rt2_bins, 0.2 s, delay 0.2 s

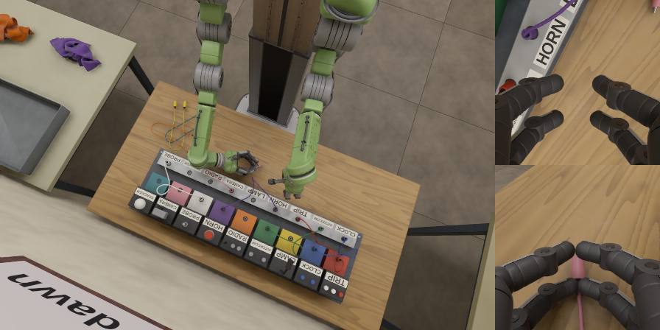R 409 96 32, -35 81 -47, 92 40 0, 0, tips 18 -9 143, 18 6 142, -18 7 143, -18 -7 142. L 463 264 166, 1 0 -100, -88 -47 0, 24, tips 18 20 147, 18 -20 146, -18 -20 146, -18 20 147. Base. Camera 701 196 1237, -23 -10 -97, -40 92 0

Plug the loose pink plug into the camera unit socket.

0 128 128 128 128 128 128 222 128 128 128 128 128 128 128 128 128 128 128 128 128 128 128 128 128 128 207 128 128 128 128 128 128 128 128 128 128 128 128 128 128 128
